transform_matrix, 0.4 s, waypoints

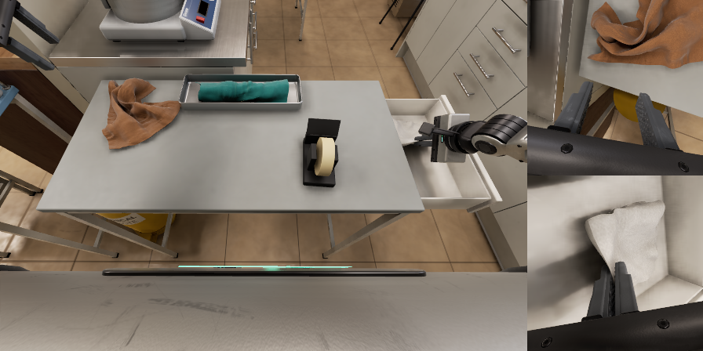R 481 -440 750, 56 0 -83, 83 0 56, 3. L 526 431 982, 31 -7 -95, -95 0 -31, 50. Base. Head 0 62. Camera 104 0 1250, 47 0 -88, 0 -100 0
right matrix: 0.001 0.828 0.561 0.481 1.000 0.000 -0.002 -0.440 -0.002 0.561 -0.828 0.750; gripper: 0.003
left matrix: -0.017 -0.951 0.309 0.526 -0.998 -0.004 -0.068 0.431 0.066 -0.310 -0.949 0.982; gripper: 0.050
base: 0.000 0.000 0.000
head: 0.002 1.083

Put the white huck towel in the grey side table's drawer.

right matrix: -0.002 0.943 0.333 0.401 1.000 0.003 -0.003 -0.440 -0.004 0.333 -0.943 0.738
head: 0.005 1.081
